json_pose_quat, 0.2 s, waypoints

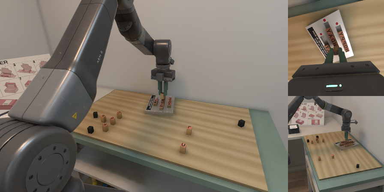R 687 -160 94, 0 0 -100, -32 -95 0, 17. Camera -87 -232 423, 89 20 -41, 20 -98 -4
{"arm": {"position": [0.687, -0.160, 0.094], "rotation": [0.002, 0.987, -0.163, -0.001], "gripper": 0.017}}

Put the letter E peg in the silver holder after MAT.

{"arm": {"position": [0.713, -0.133, 0.089], "rotation": [0.002, 0.999, -0.046, -0.001], "gripper": 0.000}}
